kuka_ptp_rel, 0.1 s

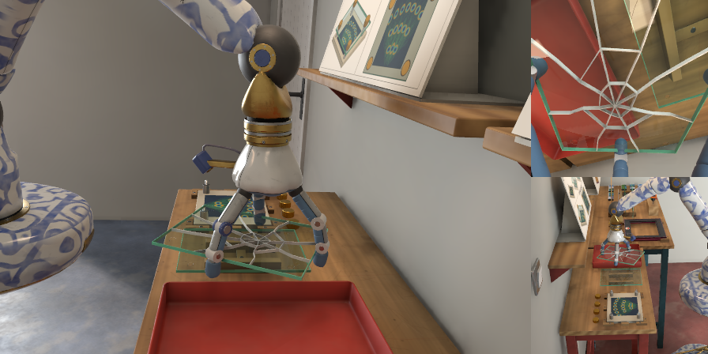R joints 27 32 7 93 -4 53 -56, 528 -188 79, 4 -1 -100, 79 61 3, 142, tips 0 -87 142, 74 57 138, -62 38 145. Torso joints 498. Base. Camera 462 -717 342, 11 95 -29, 99 -10 6

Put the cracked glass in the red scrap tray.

PTP_REL {A1 2.78, A2 2.16, A3 1.08, A4 -3.70, A5 -0.57, A6 1.69, A7 -7.22}
GRIP(137.4)
